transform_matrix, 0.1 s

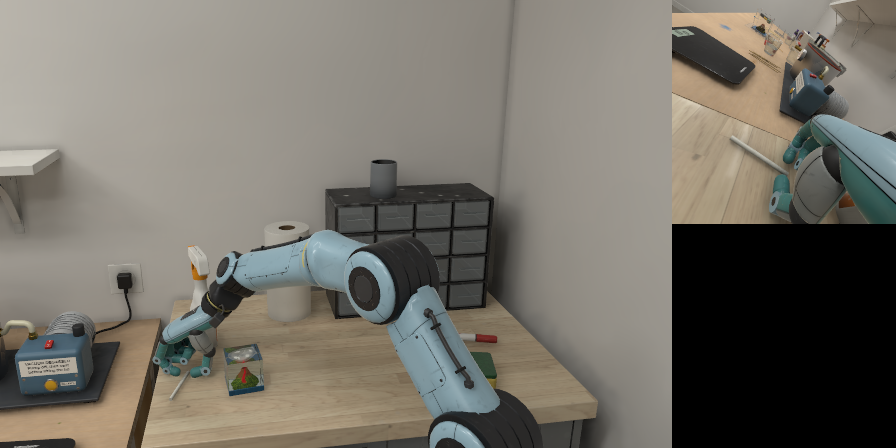R 807 450 -4, 0 0 -100, 27 96 0, 10, tips 21 36 128, 21 75 129, 7 52 88, -11 48 79, -25 46 71. Camera -328 314 671, 94 -15 -30, -16 -99 0
matrix: -0.963 0.270 0.004 0.807 0.270 0.963 0.002 0.450 -0.004 0.003 -1.000 -0.004; gripper: 0.010; thumb: 0.021 0.036 0.128; index: 0.021 0.075 0.129; middle: 0.007 0.052 0.088; ring: -0.011 0.048 0.079; little: -0.025 0.046 0.071

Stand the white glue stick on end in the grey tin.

matrix: -0.963 0.270 0.004 0.807 0.270 0.963 -0.001 0.450 -0.004 0.000 -1.000 -0.006; gripper: 0.003; thumb: 0.021 0.041 0.128; index: 0.021 0.071 0.129; ring: -0.012 0.048 0.078; little: -0.025 0.046 0.070
